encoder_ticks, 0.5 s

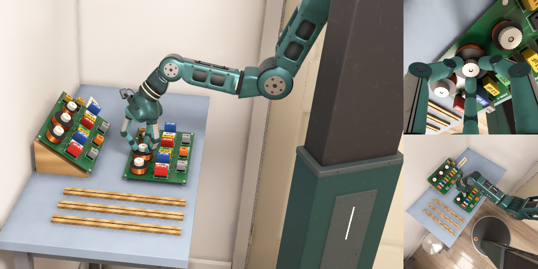R joints -63 11 86 15 -59 157, 257 394 51, 0 0 -100, -13 -99 0, 26, tips 0 -21 153, 19 11 152, -18 10 152. Torso joints 830. Base. Camera -1089 795 949, 79 -33 -52, -35 -93 7
1336,2175,3023,2216,1375,3835,26,0,-21,153,19,11,152,-18,10,152,830,0,0,2048

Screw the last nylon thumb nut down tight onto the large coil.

1390,2225,2952,2437,1206,3398,28,0,-22,153,19,11,152,-18,10,152,830,0,0,2048
